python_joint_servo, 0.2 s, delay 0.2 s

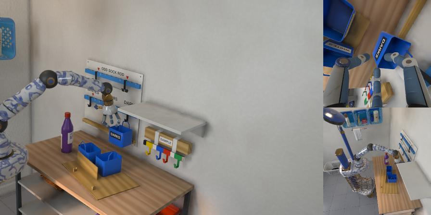R joints 22 43 1 64 7 57 -15, 670 -201 1045, 29 2 -96, 95 -15 28, 40, tips 0 -28 146, 24 14 146, -24 14 146. Torso joints 566. Base. Camera -629 -1523 1759, 77 57 -30, 62 -78 11
arm.servo_j([0.379, 0.754, 0.025, 1.121, 0.123, 1.002, -0.266])
arm.gripper.move(0.040)
arm.move_thumb(0.000, -0.028, 0.146)
arm.move_index(0.024, 0.014, 0.146)
arm.move_middle(-0.024, 0.014, 0.146)
torso.move(0.566)
base.move(0.000, 0.000, 0.000)

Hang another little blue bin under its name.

arm.servo_j([0.418, 0.663, -0.071, 1.373, 0.259, 0.919, 0.112])
arm.move_thumb(0.000, -0.029, 0.147)
arm.move_middle(-0.024, 0.014, 0.147)
